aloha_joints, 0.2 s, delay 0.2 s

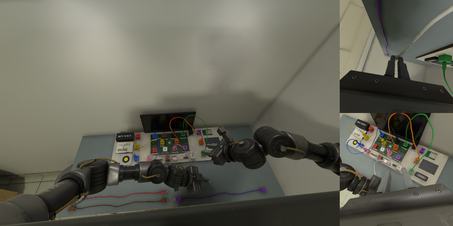R joints 31 55 -63 139 -50 -52 93, 371 -200 224, 45 38 -81, 64 -77 0, 30. L joints 34 4 -97 84 -17 -19 -141, 263 -201 77, -5 -79 -61, 100 -3 -5, 9. Torso joints 918. Base. Head -5 52. Camera 125 -7 827, 61 -5 -79, -9 -100 0
[0.585, 0.069, -1.688, 1.470, -0.301, -0.339, -2.468, 0.08, 0.542, 0.968, -1.095, 2.423, -0.868, -0.904, 1.628, 0.27, 0.918, 0.000, 0.000, 0.000, -0.086, 0.906]

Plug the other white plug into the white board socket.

[0.516, 0.237, -1.454, 1.725, -0.393, -0.443, -1.918, 0.00, 0.540, 0.969, -1.093, 2.422, -0.866, -0.903, 1.625, 0.27, 0.918, 0.000, 0.000, 0.000, -0.086, 0.906]
